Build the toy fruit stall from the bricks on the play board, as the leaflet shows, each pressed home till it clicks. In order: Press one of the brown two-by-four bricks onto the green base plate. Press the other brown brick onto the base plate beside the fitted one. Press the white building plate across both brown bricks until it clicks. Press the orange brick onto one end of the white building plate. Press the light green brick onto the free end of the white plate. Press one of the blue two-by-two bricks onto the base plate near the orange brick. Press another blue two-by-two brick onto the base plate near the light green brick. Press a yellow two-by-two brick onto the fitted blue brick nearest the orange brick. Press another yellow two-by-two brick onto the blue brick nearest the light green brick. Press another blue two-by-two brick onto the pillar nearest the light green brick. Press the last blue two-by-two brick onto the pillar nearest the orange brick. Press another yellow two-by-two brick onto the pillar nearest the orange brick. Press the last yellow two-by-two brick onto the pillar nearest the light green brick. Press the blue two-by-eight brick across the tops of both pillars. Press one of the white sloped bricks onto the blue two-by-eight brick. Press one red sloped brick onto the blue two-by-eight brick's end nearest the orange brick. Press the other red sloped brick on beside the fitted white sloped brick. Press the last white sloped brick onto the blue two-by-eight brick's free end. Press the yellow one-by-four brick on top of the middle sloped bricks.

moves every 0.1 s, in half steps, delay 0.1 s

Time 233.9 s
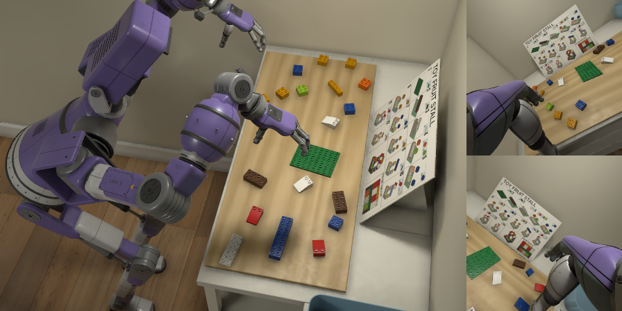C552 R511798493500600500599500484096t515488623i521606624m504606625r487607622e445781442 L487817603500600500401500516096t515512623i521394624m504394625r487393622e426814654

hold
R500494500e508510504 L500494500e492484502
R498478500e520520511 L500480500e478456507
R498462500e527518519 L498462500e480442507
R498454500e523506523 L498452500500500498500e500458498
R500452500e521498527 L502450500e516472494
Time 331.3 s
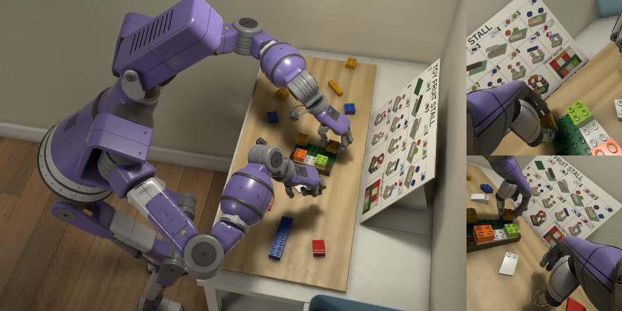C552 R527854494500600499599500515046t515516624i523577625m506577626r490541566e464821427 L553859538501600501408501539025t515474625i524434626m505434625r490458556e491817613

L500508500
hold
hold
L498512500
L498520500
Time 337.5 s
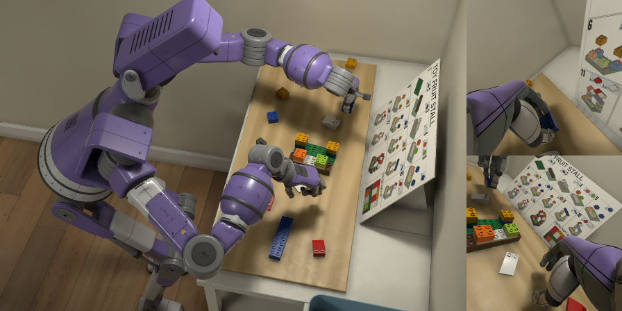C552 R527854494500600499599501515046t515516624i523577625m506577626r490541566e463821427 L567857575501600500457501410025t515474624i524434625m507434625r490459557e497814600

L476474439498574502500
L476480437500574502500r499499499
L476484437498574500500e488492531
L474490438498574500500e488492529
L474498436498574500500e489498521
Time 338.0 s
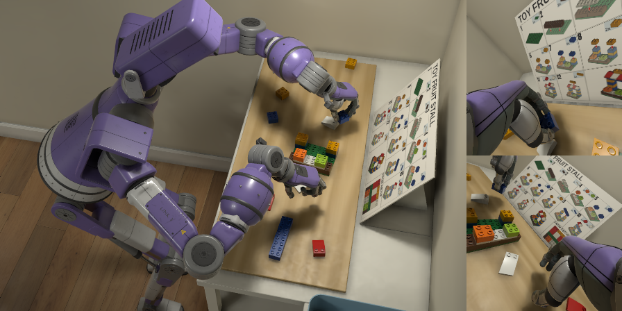C552 R527854494500600499599500515046t515516624i523577625m506577626r490541566e463821427 L561850558501600500408500461025t515474624i524434625m507434625r489457556e494813610

L476504435498574502500
L478508443498572502500
L481512451498574500500
L488516465498552500500
L493516478498522500500
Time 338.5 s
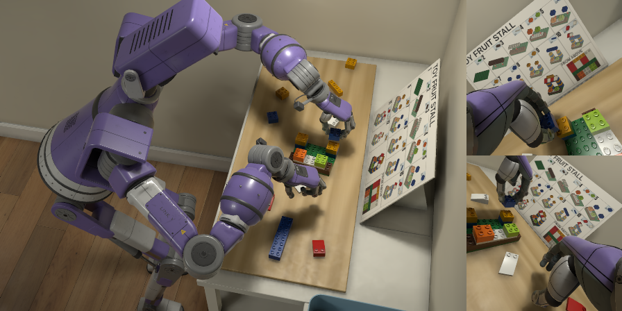C552 R527854494500600499599500515046t515516624i523577625m506577626r490541566e463821427 L554851542500600499405500531025t515474624i524434625m507434625r489457556e491814614

L497514488
L498508494
hold
L500500500
hold
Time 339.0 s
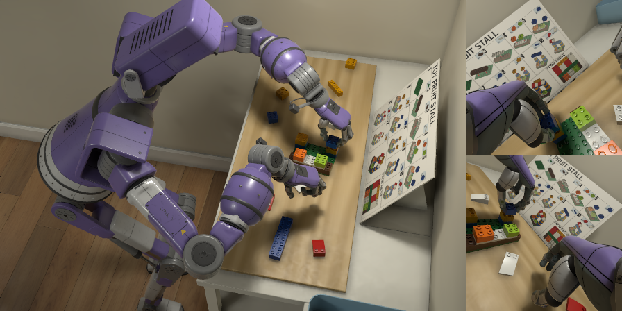C552 R527854494500600499599500515046t515516624i523577625m506577626r490541566e463821427 L552853539500600499408500540025t515474624i524434625m507434625r489457556e491815613

L502502502
L502504502500500498500
L502508502
L502512500500500498500
L502510500t503466487
L500506500
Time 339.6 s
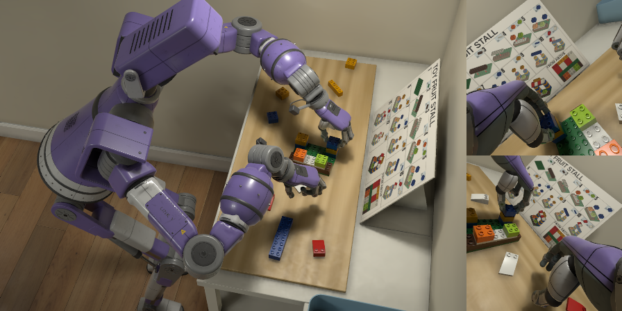C552 R527854494500600499599500515046t515516624i523577625m506577626r490541566e463821427 L553855539501600498408502540025t515474624i524434625m506434625r489457556e491816614

hold
hold
L500512500
L498518500
L498524502e498504502
L498528502e498504502
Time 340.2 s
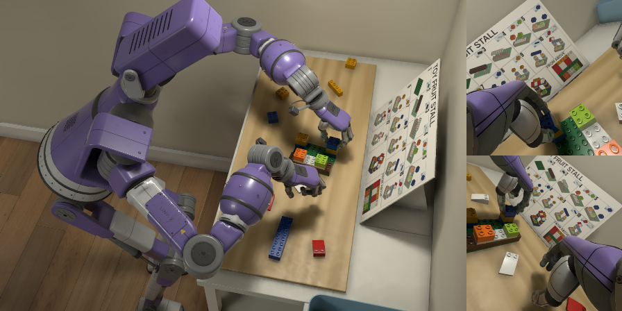C552 R527854494500600499599500515046t515516624i523577625m506577626r490541566e463821427 L553856539502600498408502540025t515474624i524434625m506434625r489457556e490817614

hold
hold
L498516502
L500508502
L500506500
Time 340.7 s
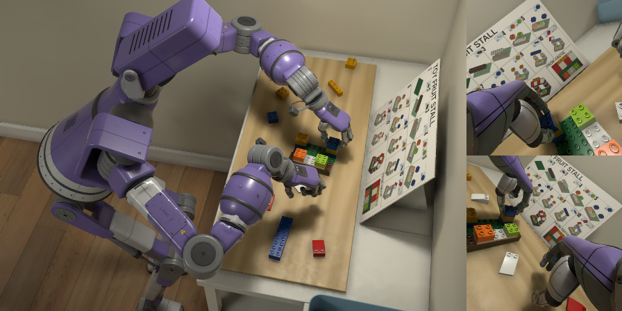C552 R527854494500600499599500515046t515516624i523577625m506577626r490541566e463821427 L553856539502600498408502540025t514474624i524434625m506434625r489457556e490816614

L500504500
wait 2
Rt500496500i500504500m500504500 L500502500t502482495i499509498m499509497
R500500504500496500500 L500498500t500499500i500501500m500501500
R495498522500484500500 L500496500t500501500i500499500m500499500
R489494547502468500500 L500490502t500501500i500498500m500499500
R483490575500452500500 L500472504t500501500i500498500m500498500
